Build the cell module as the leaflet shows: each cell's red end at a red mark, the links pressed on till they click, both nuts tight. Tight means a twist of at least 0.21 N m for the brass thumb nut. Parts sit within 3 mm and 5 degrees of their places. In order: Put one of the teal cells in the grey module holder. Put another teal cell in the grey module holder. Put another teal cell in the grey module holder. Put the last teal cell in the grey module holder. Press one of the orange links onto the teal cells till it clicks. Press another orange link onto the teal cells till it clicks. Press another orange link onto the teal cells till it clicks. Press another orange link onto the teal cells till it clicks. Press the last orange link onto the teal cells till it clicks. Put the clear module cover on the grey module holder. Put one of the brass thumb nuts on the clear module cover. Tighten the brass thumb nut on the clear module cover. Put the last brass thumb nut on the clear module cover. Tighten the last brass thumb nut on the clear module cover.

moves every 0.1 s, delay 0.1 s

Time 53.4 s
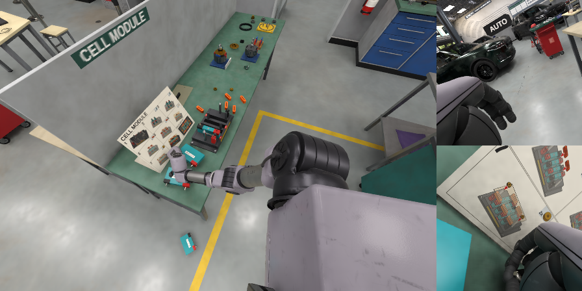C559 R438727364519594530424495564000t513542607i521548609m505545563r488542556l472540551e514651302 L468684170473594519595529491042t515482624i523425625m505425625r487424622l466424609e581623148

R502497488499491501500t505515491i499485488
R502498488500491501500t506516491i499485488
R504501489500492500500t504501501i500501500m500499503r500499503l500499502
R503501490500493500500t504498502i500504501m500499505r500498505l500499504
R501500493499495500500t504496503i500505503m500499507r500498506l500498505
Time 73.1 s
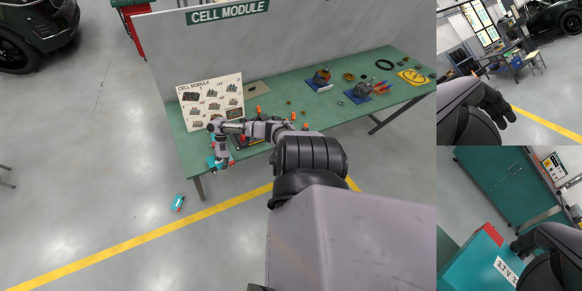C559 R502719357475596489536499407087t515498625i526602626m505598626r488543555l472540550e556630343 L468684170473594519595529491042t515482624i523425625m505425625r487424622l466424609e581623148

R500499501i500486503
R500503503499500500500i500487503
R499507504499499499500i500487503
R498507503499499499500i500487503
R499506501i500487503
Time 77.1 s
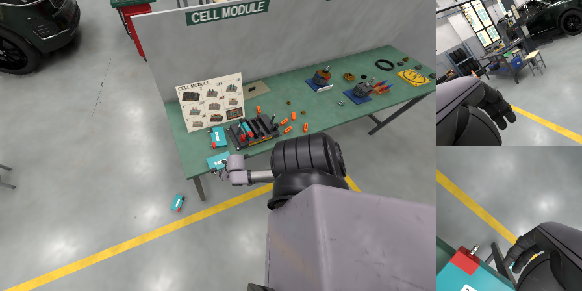C559 R507716344461562569517578440048t515514625i523577626m505577625r489540566l473538559e589636306 L468684170473594519595529491042t515482624i523425625m505425625r487424622l466424609e581623148

R503510493518502504500t500501500i500499500m500499500r500500501l500500501
R503511493517502504500t500502500i500499500r500500501l500500501
R502511493516502503500i500502500
R501511494515502503500i500501500
R501511495515502503500r500500499
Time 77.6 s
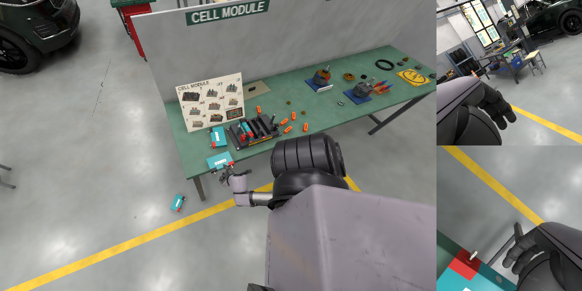C559 R508720341462536585509593465044t515517625i523576625m505576625r489540567l473538560e587642283 L468684170473594519595529491042t515482624i523425625m505425625r487424622l466424609e581623148

R501511495514501503500l500500499
R501511496513501503500
R501510497513501504500
R501510497513501503500
R501509497511501503500
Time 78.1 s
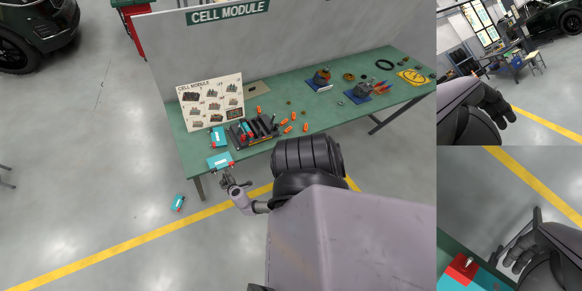C559 R509725339463511592502599489044t515517625i523576625m505576625r489540566l473538559e582645278 L468684170473594519595529491042t515482624i523425625m505425625r487424622l466424609e581623148

R499507498509501503500
hold
R500501500502500500500
hold
hold
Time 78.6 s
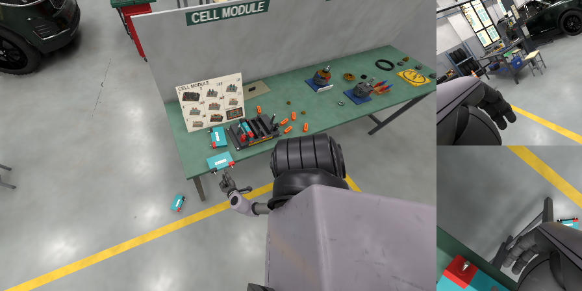C559 R509727338464500593500600500044t515517625i523576625m505576625r489540566l473538559e578647278 L468684170473594519595529491042t515482624i523425625m505425625r487424622l466424609e581623148

hold
hold
R500500499
R500500498
hold
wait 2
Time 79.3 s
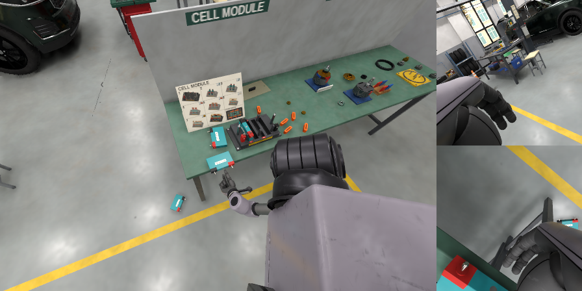C559 R509727338464500593500600500044t515517625i523576625m505576625r489540566l473538559e578647278 L468684170473594519595529491042t515482624i523425625m505425625r487424622l466424609e581623148

R498499507500499500500
R496499513
R495498515500499500500
R495499512
R496499510
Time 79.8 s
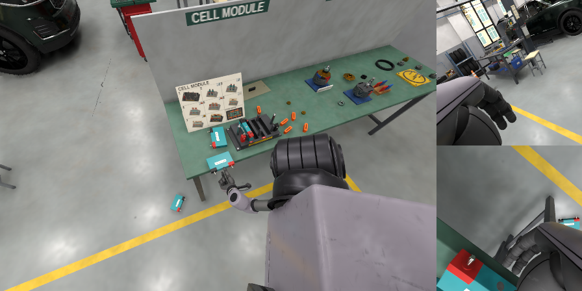C559 R508726343463500593500600500044t515517625i523576625m505576625r489540566l473538559e577648281 L468684170473594519595529491042t515482624i523425625m505425625r487424622l466424609e581623148

R496500510
R496500510
R496500509
R498500505
hold
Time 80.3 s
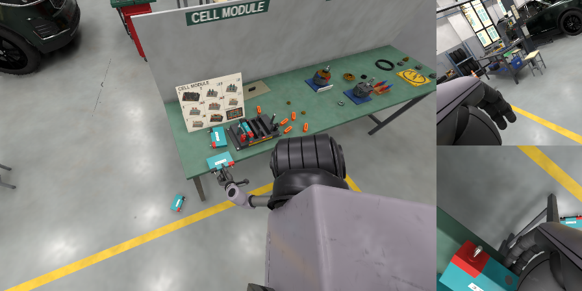C559 R506726348463500593500600500044t515517625i523576625m505576625r489540566l473538559e576649284 L468684170473594519595529491042t515482624i523425625m505425625r487424622l466424609e581623148

hold
Rt500504500i500497500m500497500
Rt500508500i499493500m500493500
Rt500510500i499490500m500490500
Rt500511500i499489500m500489500
Rt500507498i500497499m500497499
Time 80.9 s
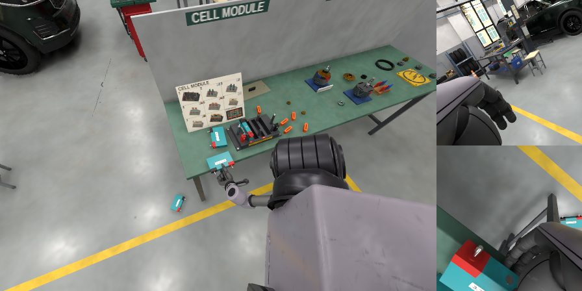C559 R506726348463500593500600500030t515524625i523570625m505570625r489540566l473538559e576649285 L468684170473594519595529491042t515482624i523425625m505425625r487424622l466424609e581623148

Rt501514495i500493497m500494496r500500497l500500498
Rt502524490i499488495m500489494
Rt503525490i499486495m500486494r500500497l500500497
Rt503525491i499484496m500485495r500500497
Rl500500498
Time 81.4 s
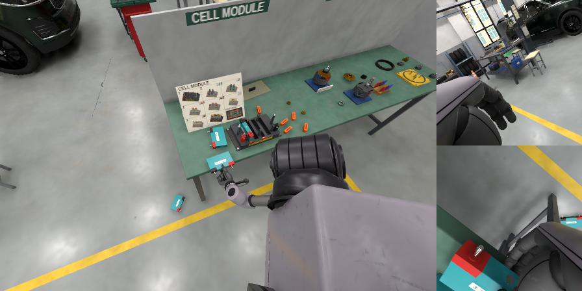C559 R506726348463500593500600500022t515531623i522568625m505568624r489540563l473538557e576649285 L468684170473594519595529491042t515482624i523425625m505425625r487424622l466424609e581623148

Rr500500497l500500498
Rt503525490r500501497l500500498
hold
Rr500501498l500501498
hold
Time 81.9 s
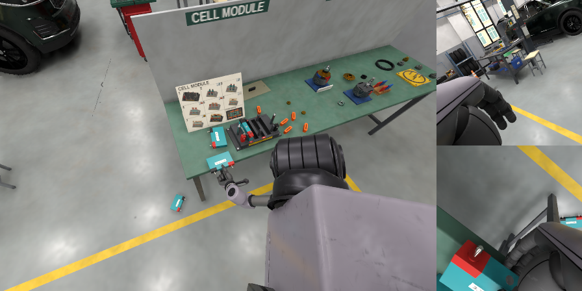C559 R506726348463500593500600500021t515531623i522567625m505567625r488541558l473538553e576649285 L468684170473594519595529491042t515482624i523425625m505425625r487424622l466424609e581623148

Rr500501498l500501498
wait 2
R500498500498500500500r500501499l500501499
R500494501495500498500
R500491502492500497500
R499490503490500496500
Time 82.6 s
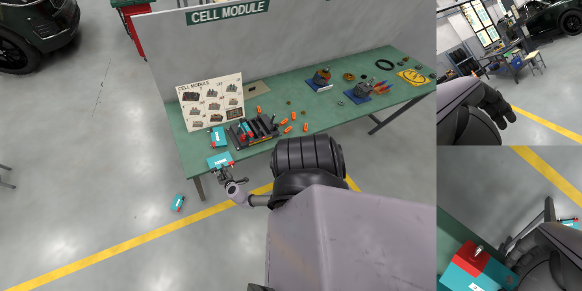C559 R506725348463505593502600495021t515531623i522568625m505568625r488543555l472540551e577648285 L468684170473594519595529491042t515482624i523425625m505425625r487424622l466424609e581623148

R498489503490500496500
R498489503490500496500
R498489504490500496500
R498488504489500496500
R498488505489500495500
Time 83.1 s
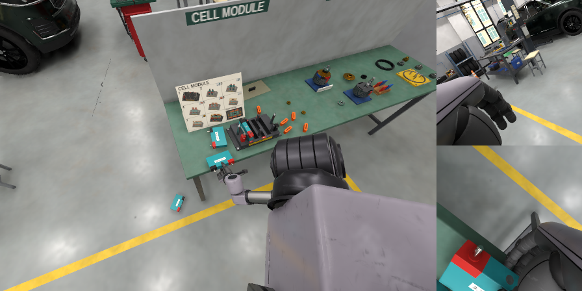C559 R505721349464526589509596475021t515532623i522568625m505568625r488543555l472540551e581646286 L468684170473594519595529491042t515482624i523425625m505425625r487424622l466424609e581623148

R498488506488500495500
R497488507487501495500
R497487508486501495500
R496487508486500494500
R496488509486500494500
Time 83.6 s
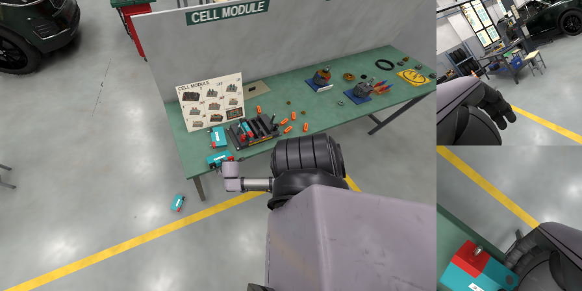C559 R504716352468550580518586453021t515531623i522568625m505568625r488543555l472540551e582644298 L468684170473594519595529491042t515482624i523425625m505425625r487424622l466424609e581623148

R496489510486500494500
R496489511486501494500
R496489512486501494500
R495490512487501495500
R495490512487501495500
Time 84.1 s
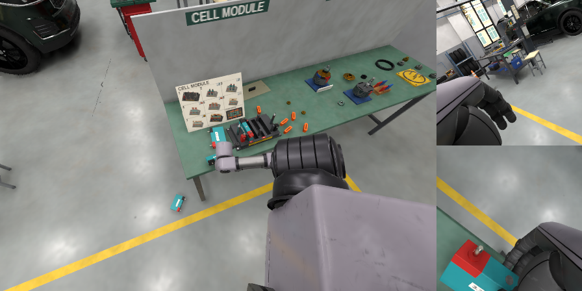C559 R502712356474572564527569433021t515531623i522568625m505568625r488543555l472540551e579637320 L468684170473594519595529491042t515482624i523425625m505425625r487424622l466424609e581623148

R495490513486500494500
R495489514486500494500
R496488514487501494500
R495487515486501494500
R494486516485501494500t504524491i499484495m500485494
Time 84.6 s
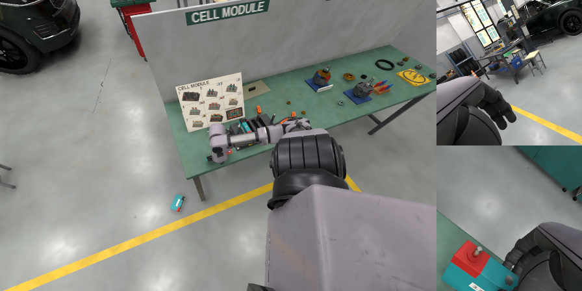C559 R500708361483589543533546418021t515531623i522567625m505568625r488543555l472540551e571626341 L468684170473594519595529491042t515482624i523425625m505425625r487424622l466424609e581623148

R493484518484501493500
R493484518483500493500
R493485518483500493500
R494485517484501493500
R494486514487501494500
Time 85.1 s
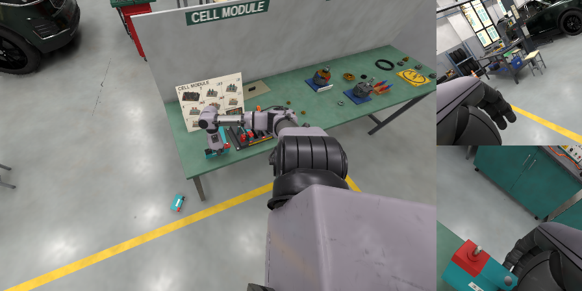C559 R498701368494599514537515408021t516530624i522567625m505566625r488543555l472540551e557622350 L468684170473594519595529491042t515482624i523425625m505425625r487424622l466424609e581623148

R496488511490500495500
R497492507493500497500
hold
hold
hold
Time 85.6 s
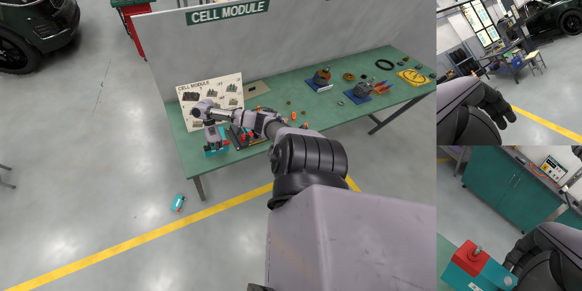C559 R496698371500600499537500407021t516530624i522567625m505566625r488543555l472540551e546625349 L468684170473594519595529491042t515482624i523425625m505425625r487424622l466424609e581623148

hold
Rt503526490m500487495
R499497502
hold
hold
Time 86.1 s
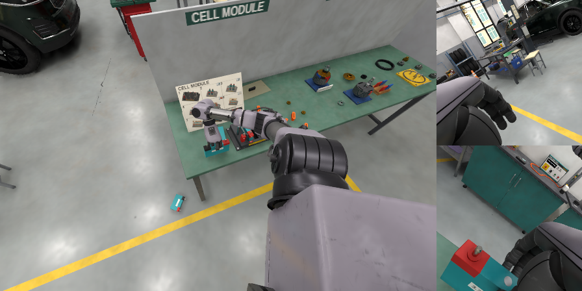C559 R496698371500600500537500407021t516530624i522567625m505566625r488543555l472540551e546625349 L468684169473594519595529491042t515482624i523425625m505425625r487424622l466424609e581623148

hold
R501490499
R502481496
R507477489
R511480479
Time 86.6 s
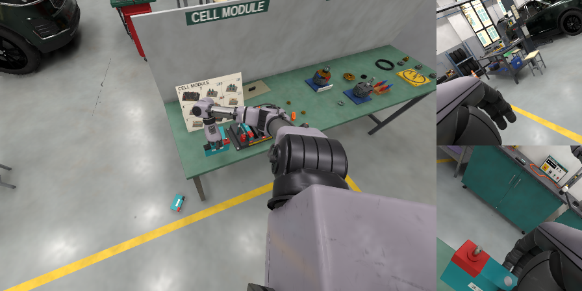C559 R497693370500600500537501407021t516530624i522567625m505566625r488543555l472540551e548622351 L468684170473594519595529491042t515482624i523425625m505425625r487424622l466424609e581623148

R514486472t502525490
R513493471
R510498477
R508501484
R504500492
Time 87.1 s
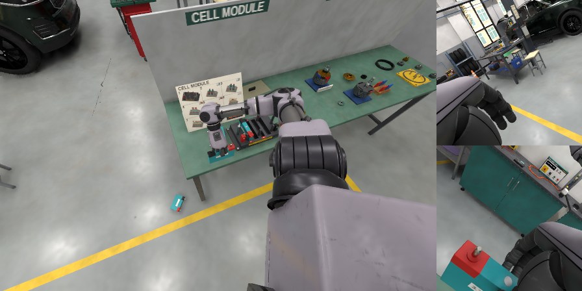C559 R503690357500600501537501407021t515530624i522567625m505566625r488543555l472540551e560607358 L468684169473594519595529491042t515482624i523425625m505425625r487424622l466424609e581623148

hold
hold
R499498501
B500500499
B495495492
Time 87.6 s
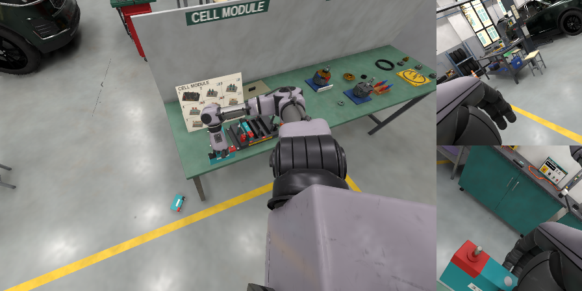C559 R504690355500600500537500407021t515530624i522567625m505566625r488543555l472540551e560606358 L468684170473594519595529491042t515482624i523425625m505425625r487424622l466424609e581623148

B486487479
B475477464
B465469452
B458464443
B454461436
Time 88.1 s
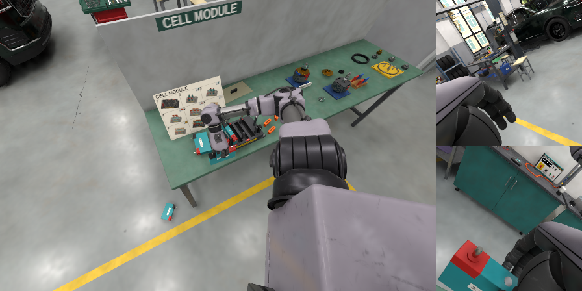C559 R504690355500600500537500407021t515530624i522566625m505566625r488543555l472540551e555607357 L468684170473594519595529491042t515482624i523425625m505425625r487424622l466424609e580623147

B452459433
B453460435
B457463441
B463469449
B472476460
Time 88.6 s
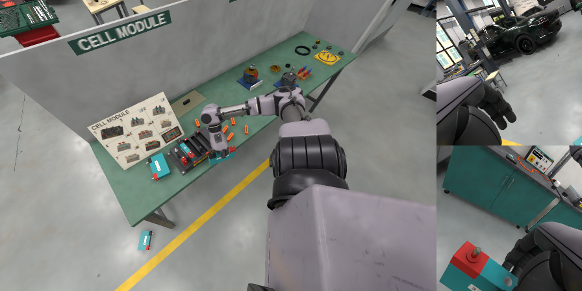C559 R504690356500600500537500407021t515530624i522566625m505566625r488543555l472540551e556606357 L469684170474595519595528491042t515482624i523425625m505425625r487424622l466424609e580623147

B482484474
B493493489
hold
hold
hold
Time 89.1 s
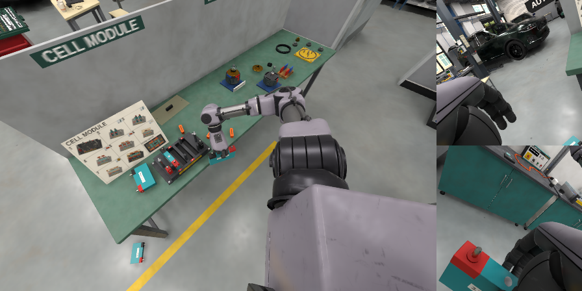C559 R504690355500600500537500407021t515530624i522566625m505566625r488543555l472540551e561606358 L468684169473594519595529491042t515482624i523425625m505425625r487424622l466424609e581623148

hold
hold
hold
R493495502500504500500
R486493505500508500500
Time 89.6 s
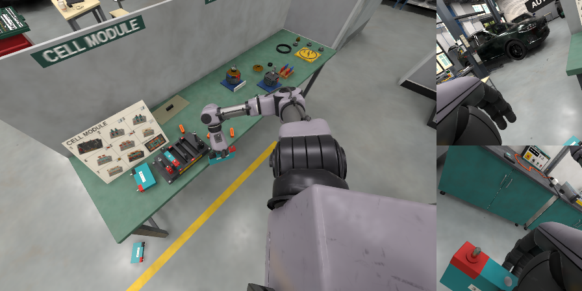C559 R504690355500600500536500407021t515530624i522566625m505566625r488543555l472540551e560607358 L468684169473594519595529491042t515482624i523425625m505425625r487424622l466424609e581623148

R477491508500512501500
R473490509500515501500
R470489509501517500500
R469489510501518500500
R469489510501518501500
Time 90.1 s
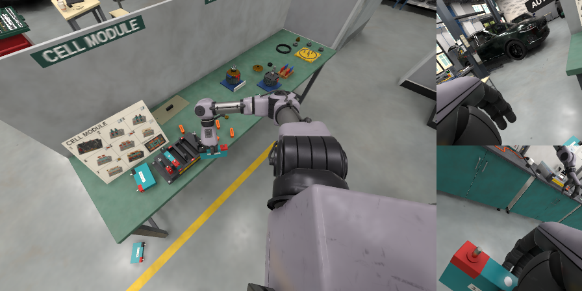C559 R491686359500600501512501401021t515530624i522566625m505566625r488543555l472540551e556610357 L468684170473594519595529491042t515482624i523425625m505425625r487424622l466424609e581623148

R469488510501518501500
R469488510501517501500
R469489510500517501500
R468488510500518501500
R469488509501518501500
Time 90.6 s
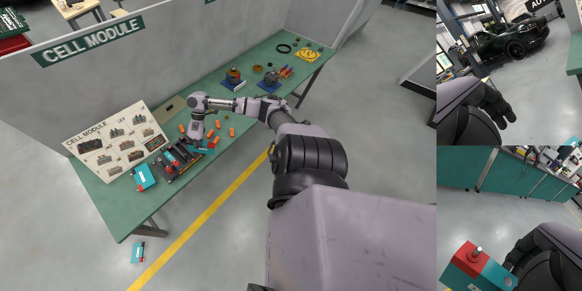C559 R474682365499600501479501402021t515530624i522566625m505566625r488543555l472540551e548615356 L468684169473594519595529491042t515482624i523425625m505425625r487424622l466424609e581623148

R469488510501518501500
R469489510501517500500
R468490510501517500500t504524491i499486495m500487494
R468490509501518501500
R470493509502517501500
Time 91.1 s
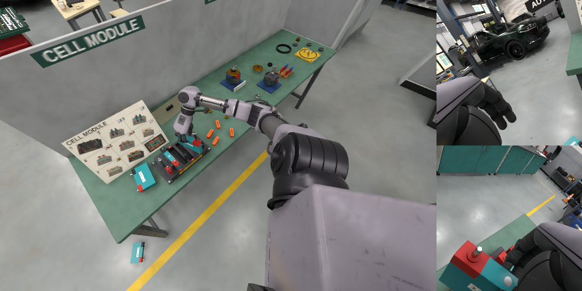C559 R458677369500600502448502414021t515530624i522566625m505566625r488543555l472540551e539620354 L468684169473594519595529491042t515482624i523425625m505425625r487424622l466424609e581623148

R473498509502515500500t503525490
R480504506501511500500
R487507504501507501500
R494505503
R498501501500501500500
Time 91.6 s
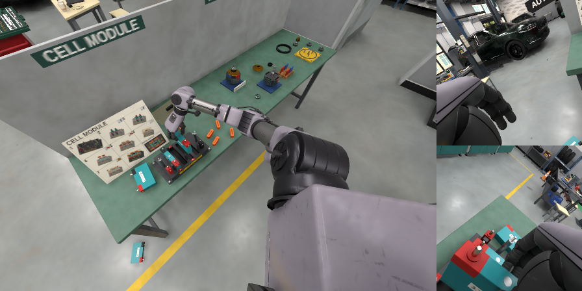C559 R447679373500600504432503427021t516530624i522567625m505566625r488543555l472540551e531625349 L468684170473594519595529491042t515482624i523425625m505425625r487424622l466424609e581623148

hold
hold
hold
R499497501
R499502501501500501500
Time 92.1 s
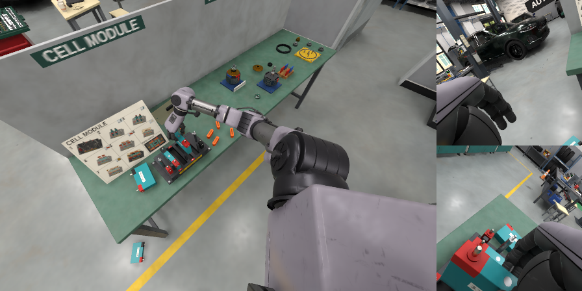C559 R447680372500600504431503427021t516530624i522566625m505566625r488543555l472540551e530625349 L468684169473594519595529491042t515482624i523425625m505425625r487424622l466424609e581623148

R500512501501500502500
R501520500
R500521500501500502500
R499518500t502526490
R500517500501500501500
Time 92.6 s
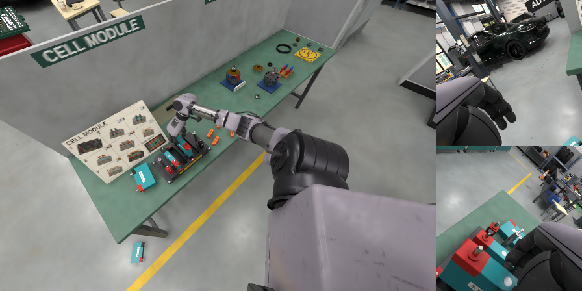C559 R447688373498600505431502427021t516530624i522566625m505566625r488543555l472540551e529628346 L468684169473594519595529491042t515482624i523425625m505425625r487424622l466424609e581623148

R500512500
R500504500
hold
hold
hold
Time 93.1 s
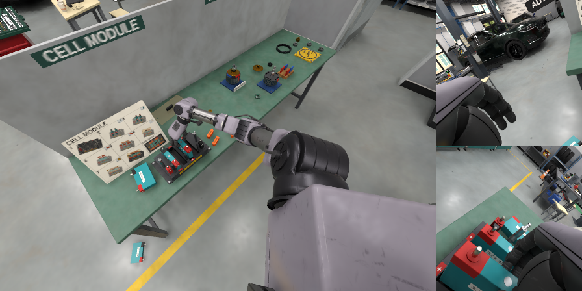C559 R447693372497600506431502427021t515530624i522566625m505566625r488543555l472540551e528630344 L468684170473594519595529491042t515482624i523425625m505425625r487424622l466424609e581623148

hold
hold
R499496501
hold
hold
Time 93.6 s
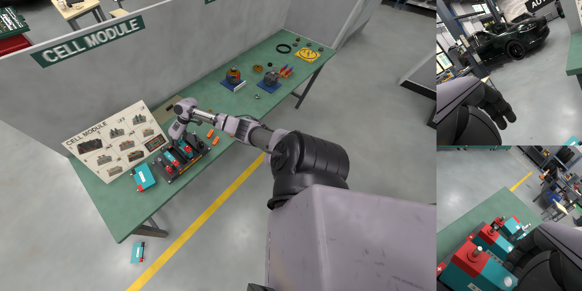C559 R447693372497600506431502427021t515530624i522566625m505566625r488543555l472540551e528630344 L468684170473594519595529491042t515482624i523425625m505425625r487424622l466424609e581623148

hold
R499501500500500501500
R499504500
R499506500
R500505501
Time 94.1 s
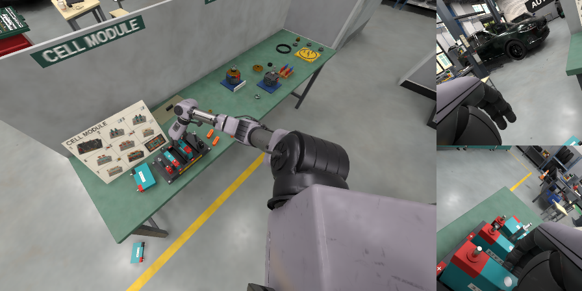C559 R447695372496600506431502427021t515530624i522566625m505566625r488543555l472540551e528631344 L468684169473594519595529491042t515482624i523425625m505425625r487424622l466424609e581623148

R501502500
R502501498
R500502500499500498500
R497505503497500497500
R496505504497500498500
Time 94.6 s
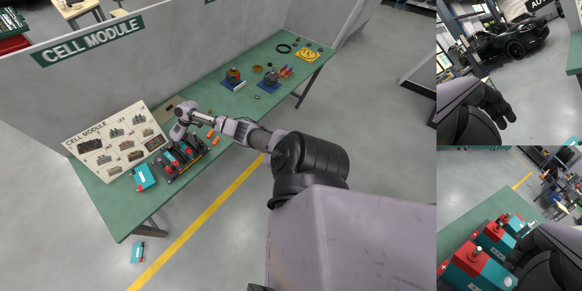C559 R448698372498600504431502427021t515530624i522566625m505566625r488543555l472540551e526631343 L468684169473594519595529491042t515482624i523425625m505425625r487424622l466424609e581623148

R497505503498500498500
R499503501
hold
hold
hold
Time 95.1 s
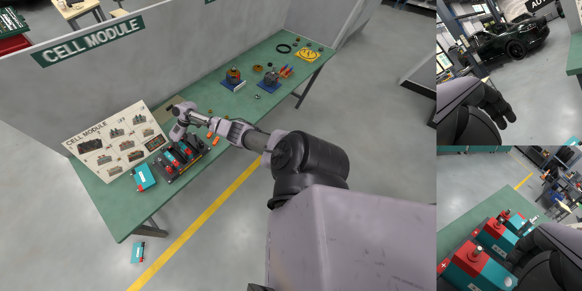C559 R447701372500600502431502427021t515530624i522566625m505566625r488543555l472540551e520631341 L468684170473594519595529491042t515482624i523425625m505425625r487424622l466424609e581623148

R499501501
R499504501
R499506501
R499505501
R499503501
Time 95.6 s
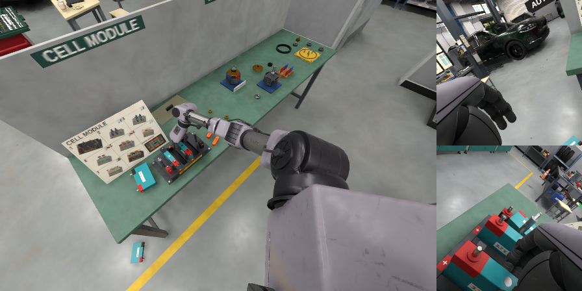C559 R447704372501600502431502427021t515530624i522566625m505566625r488543555l472540551e519631341 L468684170473594519595529491042t515482624i523425625m505425625r487424622l466424609e581623148

R499501500
hold
R499498501
hold
hold
